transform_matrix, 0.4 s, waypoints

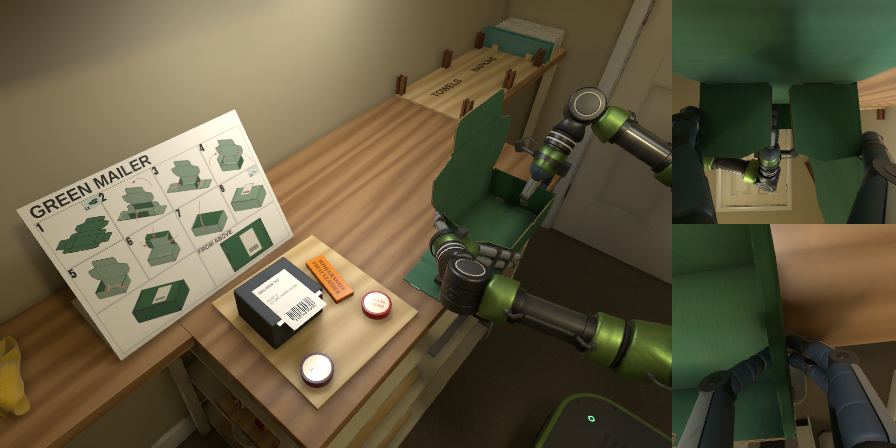R 538 -118 33, 10 -1 -99, -1 -100 1, 8, tips 0 -15 143, 12 10 146, -12 11 146. L 560 99 51, 3 -92 -39, 100 0 9, 126, tips 0 91 136, 12 -90 138, -12 -95 136. Base. Camera 317 808 720, 49 -54 -68, -74 -68 1
right matrix: 0.995 -0.009 0.102 0.538 -0.008 -1.000 -0.008 -0.118 0.102 0.007 -0.995 0.033; gripper: 0.008; thumb: 0.000 -0.015 0.143; index: 0.012 0.010 0.146; middle: -0.012 0.011 0.146
left matrix: 0.085 0.996 0.034 0.560 0.396 -0.003 -0.918 0.099 -0.914 0.091 -0.394 0.051; gripper: 0.126; thumb: 0.000 0.091 0.136; index: 0.012 -0.090 0.138; middle: -0.012 -0.095 0.136
base: 0.000 0.000 0.000

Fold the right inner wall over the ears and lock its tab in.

right matrix: 0.995 -0.009 0.100 0.539 -0.008 -1.000 -0.007 -0.117 0.100 0.007 -0.995 0.028; gripper: 0.000; thumb: 0.000 -0.013 0.143; index: 0.012 0.006 0.145; middle: -0.012 0.008 0.145
left matrix: 0.086 0.996 0.036 0.560 0.397 -0.001 -0.918 0.099 -0.914 0.093 -0.395 0.051; thumb: 0.000 0.090 0.137; index: 0.012 -0.089 0.139; middle: -0.012 -0.093 0.137
